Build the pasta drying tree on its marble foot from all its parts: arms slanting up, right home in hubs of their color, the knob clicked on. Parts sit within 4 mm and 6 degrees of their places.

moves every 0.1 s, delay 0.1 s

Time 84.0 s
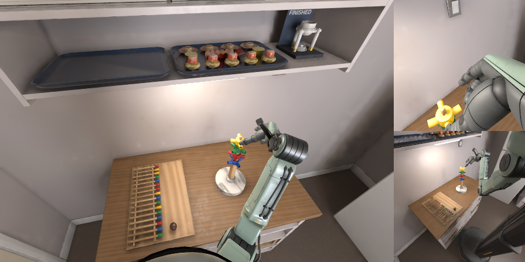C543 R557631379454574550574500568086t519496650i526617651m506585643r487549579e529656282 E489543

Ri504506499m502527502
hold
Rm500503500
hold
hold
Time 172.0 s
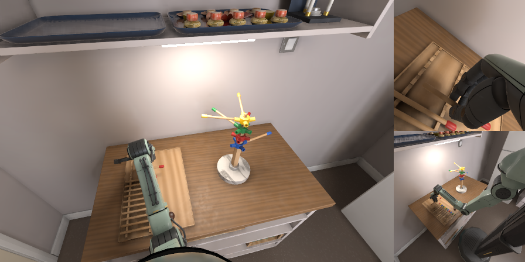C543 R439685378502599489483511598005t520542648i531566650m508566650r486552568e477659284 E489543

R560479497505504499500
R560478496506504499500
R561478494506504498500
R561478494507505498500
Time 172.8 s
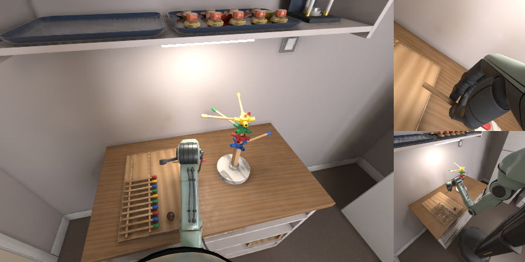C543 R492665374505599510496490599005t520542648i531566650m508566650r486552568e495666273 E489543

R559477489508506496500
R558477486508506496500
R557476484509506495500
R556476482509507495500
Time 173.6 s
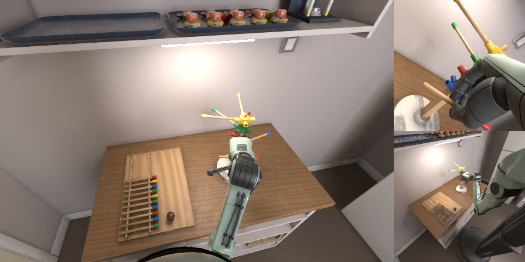C543 R548642362522590537513460591005t520542648i531566650m508566650r486552568e509668264 E489543

R556480504511509494500
R551484510510508495500
R545488514508507496500
R535493517507506497500
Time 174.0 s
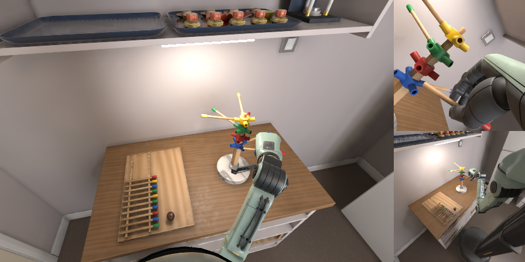C543 R571634365533582546520446582005t520542648i531566650m508566650r486552568e516666266 E489543

R524498520506505497500
R511503520504503498500
R499507519
R496506512
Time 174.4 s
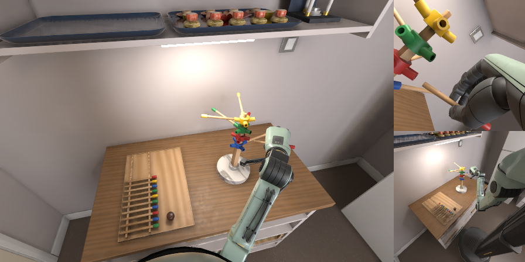C543 R578634373537579549523441578005t520542648i531566650m508566650r486552568e518665268 E489543

hold
R499500500
hold
R499500501
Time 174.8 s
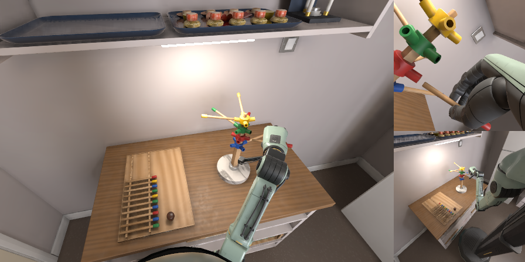C543 R577635375537579549522441578005t520542648i531566650m508566650r486552568e517665269 E489543

R498499503500501499500
R497498505
R496499504
R496500502500501500500t502511497r500500499
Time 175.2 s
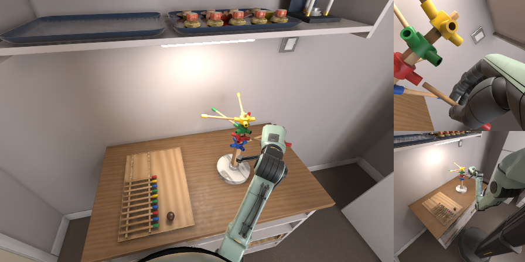C543 R576635376538578549523441577005t520542648i531566650m508566650r486552568e517665270 E489543

R497501501
R496501501
R496501502
R496501502
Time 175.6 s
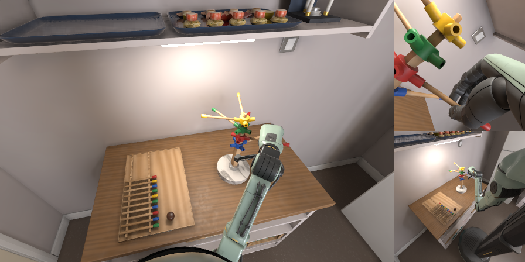C543 R575635377539578548523441577005t520542649i531566650m508566650r486552567e516665270 E489543

hold
hold
hold
R501500499
R504499498
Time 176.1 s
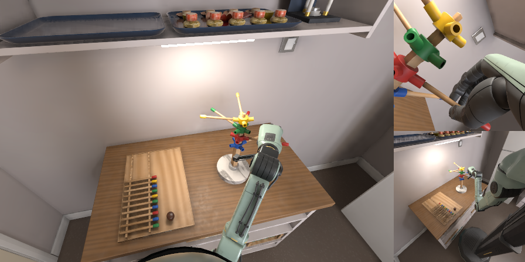C543 R574635377539578548523441577005t520542648i531566650m508566650r486552567e515665270 E489543

R507498497
R508498497
R505499498
hold
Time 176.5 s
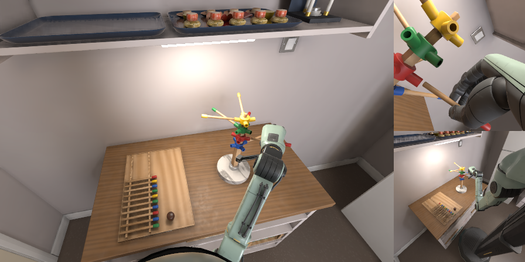C543 R577635376539578548523441577005t520542649i531566650m508566650r486552567e517665270 E489543

hold
hold
R497501500500499500500
R495503501500498501500
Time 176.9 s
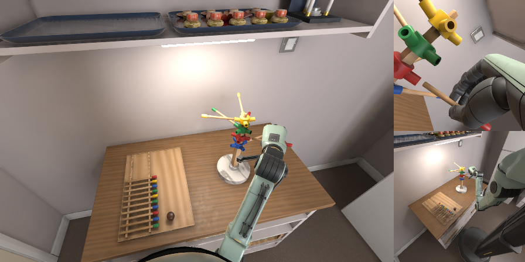C543 R577635376539578548523441577005t520542649i531566650m508566650r486552567e517665270 E489543

R495502502
R495501502
R495501502
R496501502
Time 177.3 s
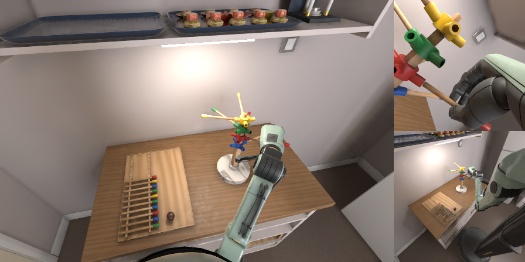C543 R575636376537579549523441578005t520542649i531566650m508566650r486552567e516665269 E489543

hold
hold
hold
R497500501
R494501502
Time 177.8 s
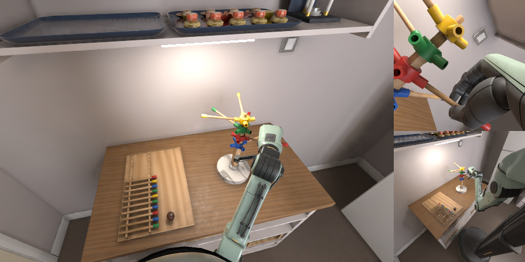C543 R574636377537579549523441578005t520542649i531566650m508566650r486552567e515665269 E489543

R492502503
R492501503
R494501502
R497501502t501509498i499496499m500495498
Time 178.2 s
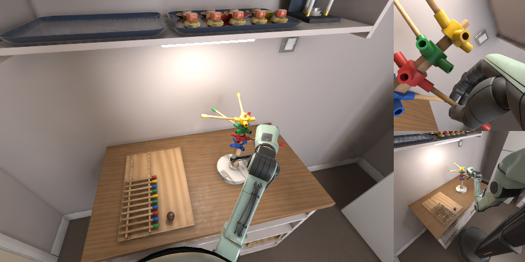C543 R571637378537579549523441578005t520542649i531566650m508566650r486552567e514665269 E489543

R499500501t500503499i500499499m500498499
R500499500t500499500i500501500m500501500
hold
Ri500501500m500501500
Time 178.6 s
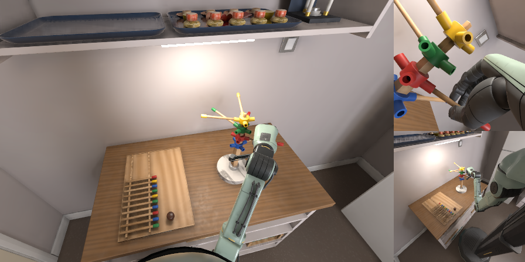C543 R570637378537579549523441578008t520540649i531567650m508567650r486552567e514665269 E489543

Rt500499500i500501500m500501500
Rt500497500i500503500m500503500
Rt500493500i500508500m500508500r500499504
Rt500495500r500497507
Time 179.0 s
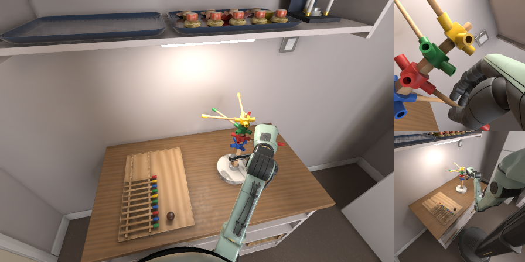C543 R570637378537579549523441578011t520539649i531569650m508569650r486552567e514665269 E489543

Rm500505499r500497508
R499501498t500501500r500498507
R499502496t500502500r500500505
R497497494r500500503
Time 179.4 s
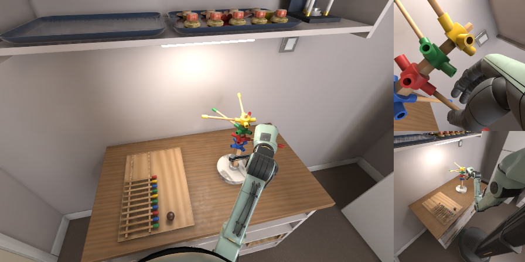C543 R570637378537579549523441578023t520534649i531576650m508576650r487548576e514665269 E489543

R495490492r500500502
R493486488
R492484483499501500500t500501500i500499500
R486489475497502502500t500504500i500496500m500496500
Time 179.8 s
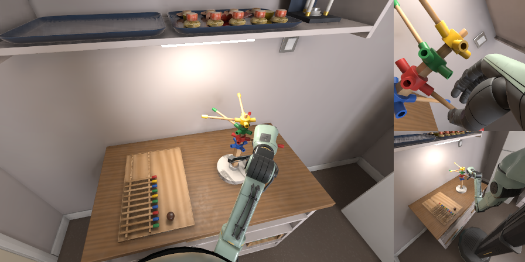C543 R568633373537579549523441578021t520536649i531576650m508576649r487548579e513666268 E489543

R478498467494502505500t500503499i499499500m500499500
R465507470492499506500t500501500i500499500
R450513482491496506500t500501500i500499500m500498500
R441516492491493505500t500503499i500498499
